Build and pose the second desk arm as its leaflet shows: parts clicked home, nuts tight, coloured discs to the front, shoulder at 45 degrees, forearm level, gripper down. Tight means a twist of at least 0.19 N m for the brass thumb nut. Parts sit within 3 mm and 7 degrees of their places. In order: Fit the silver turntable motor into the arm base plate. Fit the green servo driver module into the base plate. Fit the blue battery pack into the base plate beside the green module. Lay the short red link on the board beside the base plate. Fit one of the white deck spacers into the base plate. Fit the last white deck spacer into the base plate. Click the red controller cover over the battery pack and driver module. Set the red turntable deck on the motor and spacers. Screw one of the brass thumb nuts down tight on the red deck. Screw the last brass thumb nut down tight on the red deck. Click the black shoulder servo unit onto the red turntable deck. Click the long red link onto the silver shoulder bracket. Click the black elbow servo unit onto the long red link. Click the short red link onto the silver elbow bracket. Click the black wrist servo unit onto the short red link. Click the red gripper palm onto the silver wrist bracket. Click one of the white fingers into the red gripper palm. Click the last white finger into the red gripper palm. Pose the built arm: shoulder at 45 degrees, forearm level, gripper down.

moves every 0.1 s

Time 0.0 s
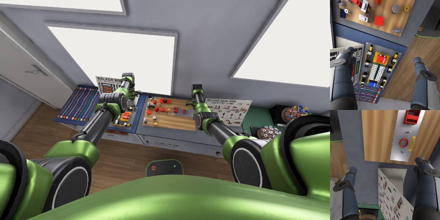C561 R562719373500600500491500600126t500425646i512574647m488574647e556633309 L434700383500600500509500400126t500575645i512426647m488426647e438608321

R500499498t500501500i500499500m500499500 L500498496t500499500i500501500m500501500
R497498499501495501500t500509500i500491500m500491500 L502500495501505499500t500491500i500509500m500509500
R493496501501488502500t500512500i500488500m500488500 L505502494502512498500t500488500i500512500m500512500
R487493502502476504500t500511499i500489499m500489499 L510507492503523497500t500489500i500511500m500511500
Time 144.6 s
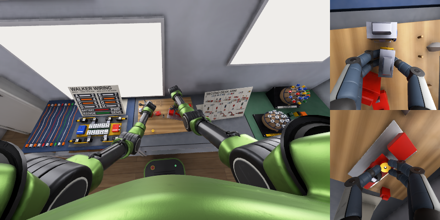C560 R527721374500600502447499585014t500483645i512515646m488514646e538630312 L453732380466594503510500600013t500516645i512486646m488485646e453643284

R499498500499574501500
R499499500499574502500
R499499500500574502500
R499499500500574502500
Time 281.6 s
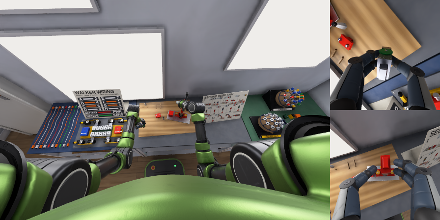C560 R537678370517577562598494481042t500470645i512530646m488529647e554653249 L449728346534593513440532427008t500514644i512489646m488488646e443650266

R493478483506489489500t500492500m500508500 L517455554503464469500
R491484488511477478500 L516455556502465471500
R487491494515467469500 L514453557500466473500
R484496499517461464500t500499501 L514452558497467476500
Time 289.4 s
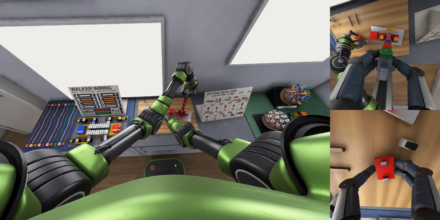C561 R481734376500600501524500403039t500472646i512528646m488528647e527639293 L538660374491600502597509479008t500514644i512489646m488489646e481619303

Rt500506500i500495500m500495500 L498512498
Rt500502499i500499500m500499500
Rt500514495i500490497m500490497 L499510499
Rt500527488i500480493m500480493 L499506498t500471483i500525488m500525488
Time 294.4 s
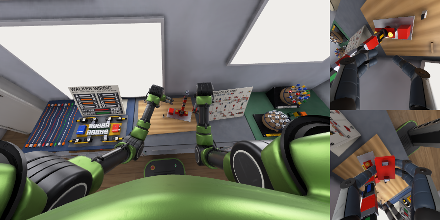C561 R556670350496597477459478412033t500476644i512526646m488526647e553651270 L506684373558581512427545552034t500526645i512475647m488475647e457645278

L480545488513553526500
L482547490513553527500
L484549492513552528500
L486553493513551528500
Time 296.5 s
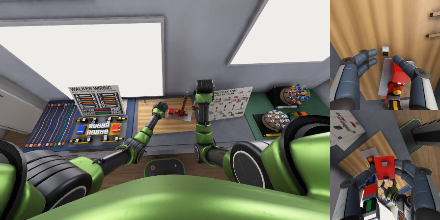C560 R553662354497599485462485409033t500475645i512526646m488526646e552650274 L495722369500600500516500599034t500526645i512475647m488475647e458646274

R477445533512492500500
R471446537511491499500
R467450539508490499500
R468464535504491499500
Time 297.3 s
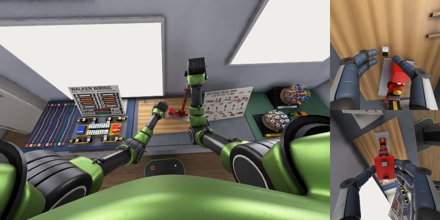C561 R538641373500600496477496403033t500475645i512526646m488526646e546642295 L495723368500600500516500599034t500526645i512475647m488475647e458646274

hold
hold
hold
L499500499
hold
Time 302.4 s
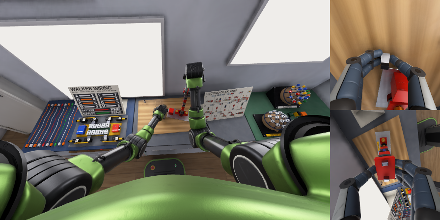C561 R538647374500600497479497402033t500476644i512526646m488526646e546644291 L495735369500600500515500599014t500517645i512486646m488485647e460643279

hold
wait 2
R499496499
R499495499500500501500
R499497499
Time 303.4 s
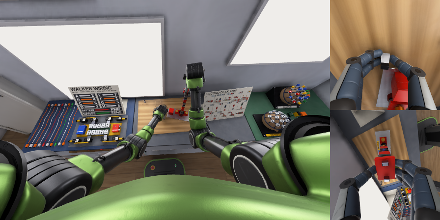C560 R538647374499600497479497402033t500476644i512526646m488526646e546644292 L495735369500600500515500599014t500517645i512486646m488485647e460644280

R500513498i500473490m500472490
R500513499
R500512499
R500507499
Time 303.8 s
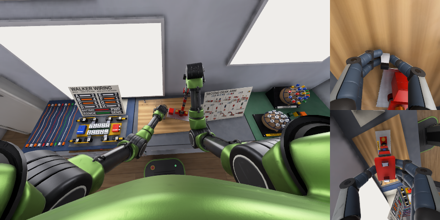C560 R538647375499600498479498402033t500476644i512526646m488526646e546644292 L495735370500600500515500599014t500517645i512486646m488485647e461643281

R500501498
R500498498
R500496498
hold
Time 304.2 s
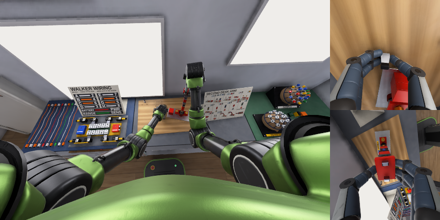C561 R538647374499600496479496402033t500476644i512527646m488527646e546644291 L495735369500600500515500599014t500517645i512486646m488485647e460643279

hold
R499496498
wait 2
R499498499t500524490i500479494m500479493
R499500498t500509498i500493499m500493499
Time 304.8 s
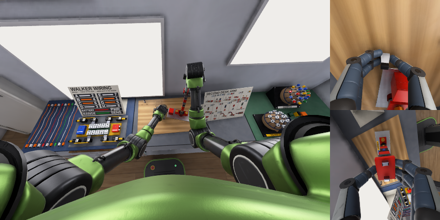C561 R538647373499600497479496402033t500476644i512527646m488527646e546644291 L495735369500600500515500599014t500517645i512486646m488485647e460643279

Rt500499500i500501500m500501500
Rt500498500i500502500m500502500
Rt500497500i500503500m500503500
Rt500497500i500504500m500504500
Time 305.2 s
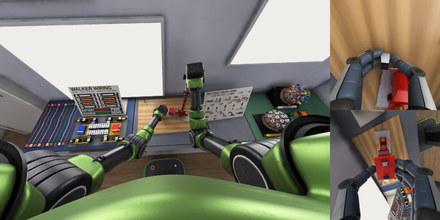C561 R538647374499600497479497402040t500472644i512530646m488530647e546644291 L495735369500600500515500599014t500517645i512486646m488485647e460643280

Rt500493501i500505500m500505500
hold
Rt500495501
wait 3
R500499500501500499500
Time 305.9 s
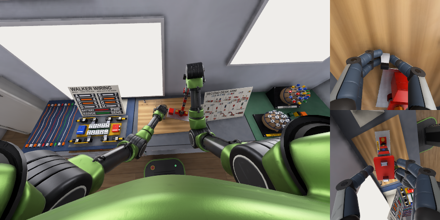C561 R538647374499600497479497402051t500465645i512534646m488534647e546644291 L495735369500600500515500599014t500517645i512486646m488485647e460643279

R500498500502500499500
R500497499502501498500
R500497499502501499500
hold
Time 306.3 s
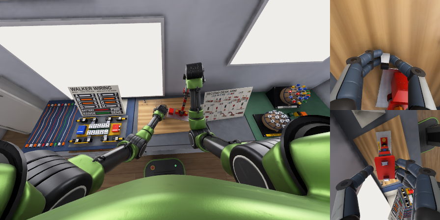C561 R538646374501600499478499402051t500465645i512534646m488534647e546644291 L495735369500600500515500599014t500517645i512486646m488485647e460643279

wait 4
R500500499
hold
hold
Rt500505500i500495500m500495500
hold
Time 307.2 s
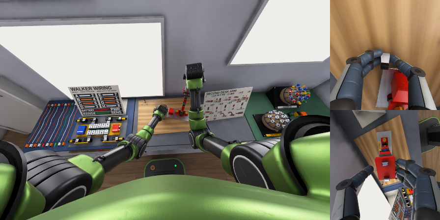C561 R538646374501600499478499402050t500466646i512533646m488533647e546644291 L495735369500600500515500599014t500517645i512486646m488485647e460643280

Rt500505500m500495500
Rt500505500i500495500m500495500
Rt500505500i500495500m500495500
Rt500505500m500498500
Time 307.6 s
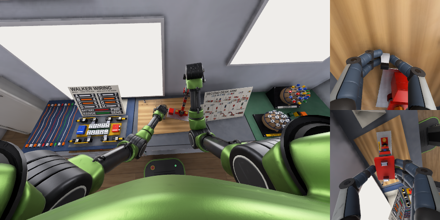C561 R538646374501600499478499402038t500473646i512528647m488528647e546644291 L495735369500600500515500599014t500517645i512486646m488485647e460643280

Rt500501500i500499500
Rt500513496i500490498m500489497
Rt500526489i500480493m500479493
Rt500533483i500473489m500472489
Ri500473490
Rt500531485i500472490m500471490
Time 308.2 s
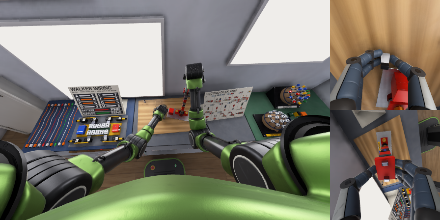C561 R538647374501600499478499402033t500476644i512526646m488527646e546644291 L495735369500600500515500599014t500517645i512486646m488485647e460643279

hold
Rm500471489
hold
hold
hold
hold
R499497499
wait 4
R499501498
R499506498
R500509498
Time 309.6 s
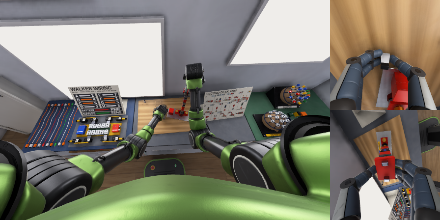C561 R538647374501600499478499402033t500476644i512526646m488527646e546644290 L495735369500600500515500599014t500517645i512486646m488485647e460643279

R500511499
R500511499
hold
R500504499t500532485i500473491m500472491
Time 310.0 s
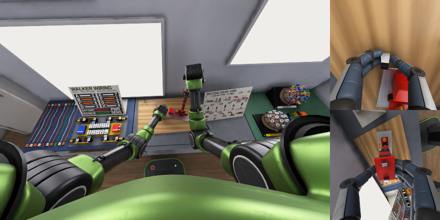C560 R538647375501600500478500402033t500476644i512526646m488526646e546644291 L495735370500600500515500599014t500517645i512486646m488485647e461643281

R500498499 Li500505498m500507497
R500495499
R500493499
R500493498
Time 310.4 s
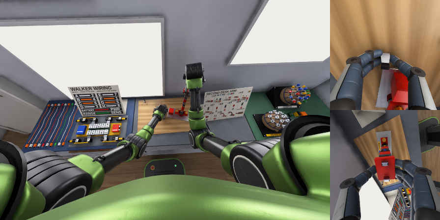C561 R538646374501600498478499402033t500476644i512526646m488527647e546644291 L495735369500600500515500599014t500517645i512486646m488486646e460643279

hold
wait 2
R499494499
hold
hold
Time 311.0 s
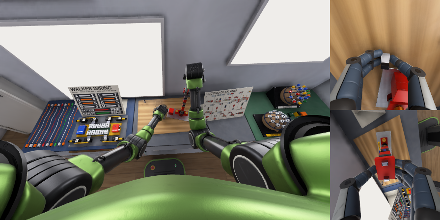C561 R538646373500600499478499402033t500476644i512526646m488527647e546644290 L495735369500600500515500599014t500517645i512486646m488486646e460643279

R499496499t500517494i500486496m500485496 L500494499
R500498499500500500500t500500499i500499500m500499500 L500486499
R500499499t500499500i500501500m500501500 L502471501498500501500
R500498499t500498500i500503500m500503500 L505456503497499502500
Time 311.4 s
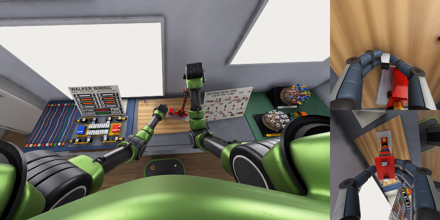C561 R538646374500600499478499402037t500474644i512528647m488528647e546644291 L496732369500600499515501599014t500517645i512486646m488486646e460644278

R500494499t500497500i500503500m500503500 L511441507495500502500
R500488498500501501500t500493500i500506499m500506499 L517431509494500502500
R502482495501505506500t500493501i500505500 L521425511494501502500
R504478490503511513500i500503500m500503500 L524423511495502501500
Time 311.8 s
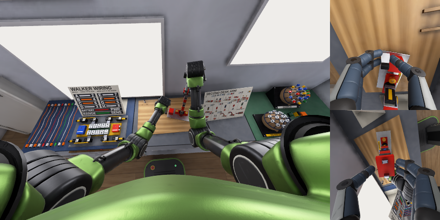C561 R538643374499600499476499403048t500468645i512533646m488533647e546643293 L500711372498600494514506599014t500517645i512486646m488486646e462643280

R509478479505521525500m500501500 L524422510496502500500
R512481469506530536500 L525422509496502500500
R510486462504534545500t500499500 L525421508497502499500
R504491461500534551500 L526421508498503499500
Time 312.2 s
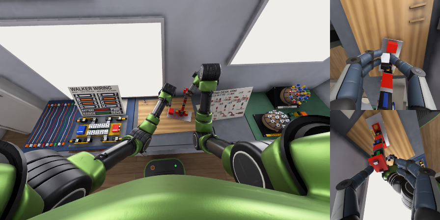C561 R540637366466594510452491413051t500466645i512534647m488534647e552646286 L508686375498599490517510598014t500517645i512486646m488486646e467638287

R495498465497531555500 L525421507498503498500
R487503472496527559500 L525422506499503498500
R480509480496522561500 L525422505499502497500
R476513487497518563500 L527423503500502497500
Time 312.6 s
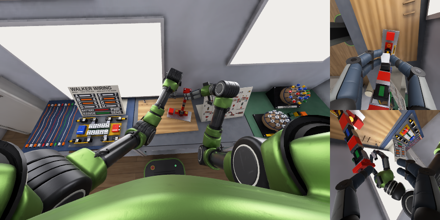C561 R536637357422558525444454431052t500465645i512534647m488534647e556652266 L516662378500599489520511597014t500517645i512486646m488486646e473631295

R474516492499516564500 L531424499501502497500
R474519496499515564500 L534430495502502498500
R477522499499516564500 L535445490503502500500
R480525500497518563500 L531464487503501502500
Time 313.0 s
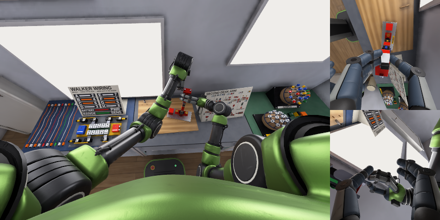C560 R527641356408495539478424439052t500465645i512534647m488534647e551653244 L527639378502600491522508597014t500517645i512486646m488486646e481622301

R486528500492521562500 L521485489
R491530499486522560500 L510498493
R496532497480521559500 L502504497
R500533495476519557500
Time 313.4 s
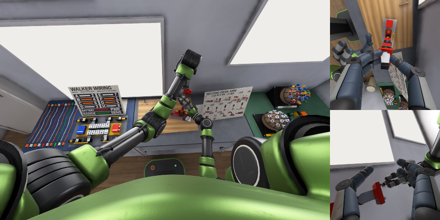C560 R524648357441447561522417449052t500465645i512534647m488534647e550650230 L532636375500600493522507597014t500517645i512486646m488486646e484620300

R505533494473516557500
R509533494471513557500
R511533494470509557500
R512531495471506558500
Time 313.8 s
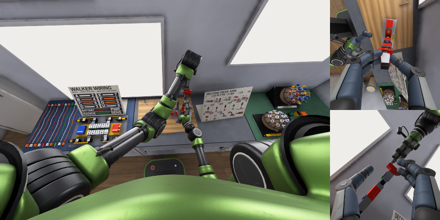C560 R528658356488447584566432467052t500465645i512534647m488534647e557648222 L533637375500600493522507597014t500517645i512486646m488486646e485620300

R512530496473503560500
R511526497476501559500
R508520499481500552500
R506512501487500542500
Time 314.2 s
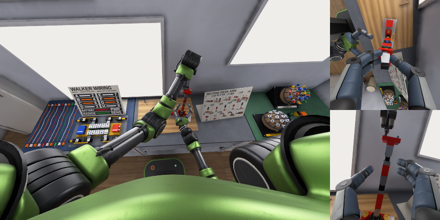C560 R533668356516475596595478478052t500465645i512534647m488534647e562647221 L532637375500600493522507597014t500517645i512486646m488486646e484620300

R504505505493500527500
R503501507
R501499506499500505500
R500499503
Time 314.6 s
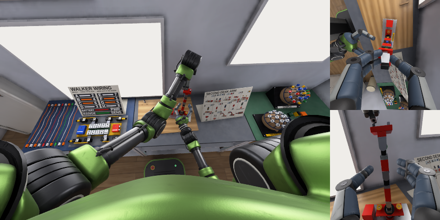C560 R535670358521486597598500479052t500465645i512534647m488534647e561648222 L532637375500600493522507597014t500517645i512486646m488486646e484620300

hold
hold
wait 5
R498500499
hold
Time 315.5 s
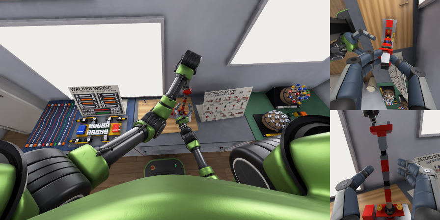C560 R534670359521486597598500479052t500465645i512534647m488534647e561648222 L532637375500600493522507597014t500517645i512486646m488486646e484620300

hold
hold
R499499505i500499500m500499500
R499498512500501500500t500501500
R502496523
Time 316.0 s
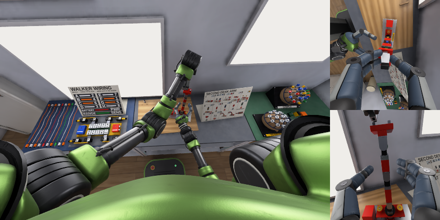C560 R534670360521486597598500479051t500465645i512534647m488534647e561648224 L532636375500600493522507597014t500517645i512486646m488486646e484620300

R504495529
R505495529
R504496524
R503496516
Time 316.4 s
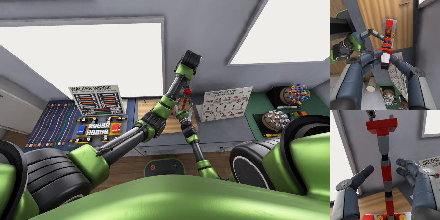C561 R536668369522486597598500478051t500466645i512533647m488534647e558650230 L532637375500600493522507597014t500517645i512486646m488486646e485620300

R502498510
hold
hold
hold
